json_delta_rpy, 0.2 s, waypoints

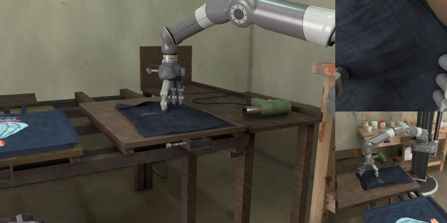R 719 -365 24, 1 0 -100, 0 -100 0, 133, tips 0 -77 178, 30 78 179, 0 79 179, -30 80 179. Camera 336 964 302, 28 -94 -22, -96 -28 0

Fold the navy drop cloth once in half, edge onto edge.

{"arm": {"position": {"x": -1.0, "y": -3.2, "z": -8.1}, "rotation": {"roll": 0.2, "pitch": 0.3, "yaw": 0.0}, "grip": 0.99, "thumb": {"thumb_x": 0.0, "thumb_y": -11.0, "thumb_z": -2.0}, "index": {"index_x": 0.0, "index_y": 10.0, "index_z": -1.0}, "middle": {"middle_x": 0.0, "middle_y": 8.0, "middle_z": -1.0}, "ring": {"ring_x": 0.0, "ring_y": 6.2, "ring_z": -1.1}}}
